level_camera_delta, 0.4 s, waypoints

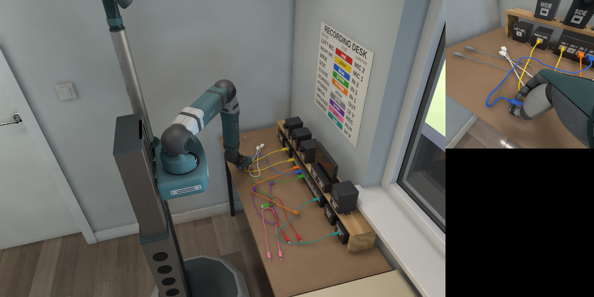R -7 1203 1414, -31 85 42, 93 19 30, 8, tips 16 29 124, 16 61 125, 6 44 67. Base. Camera 1219, -5 60 80, 100 9 0

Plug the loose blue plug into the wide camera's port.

R502498501467491515506t499499500i497511502m500501505 B500500500
